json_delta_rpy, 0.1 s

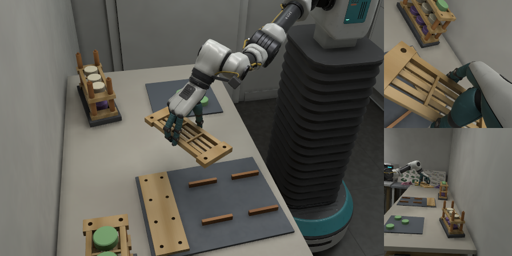R 505 -716 223, -1 0 -100, 50 -87 0, 82, tips 14 -2 125, 23 96 127, 6 94 125, -10 43 56, -22 42 51. Base. Camera 1363 -870 912, -78 15 -61, 19 98 1

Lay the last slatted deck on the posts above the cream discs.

{"arm": {"position": {"x": -0.3, "y": -0.5, "z": -0.3}, "grip": 0.70}, "base": {"forward": -10.4, "left": -8.2, "turn_left": -0.8}}
